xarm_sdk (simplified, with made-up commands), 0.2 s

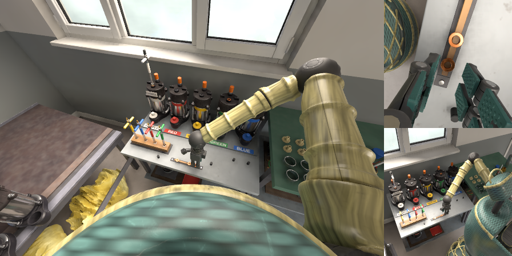R 499 -14 59, 0 0 -100, 97 -26 0, 34. Base. Camera 127 2 822, 64 2 -77, 3 -100 0
arm.set_servo_cartesian([498.9, -14.0, 59.1, -179.9, 0.1, 74.9])
arm.set_gripper_position(256)
base.move(0.0, 0.0, 0.0)

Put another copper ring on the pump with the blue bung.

arm.set_servo_cartesian([498.9, -10.2, 43.9, -179.8, 0.2, 74.9])
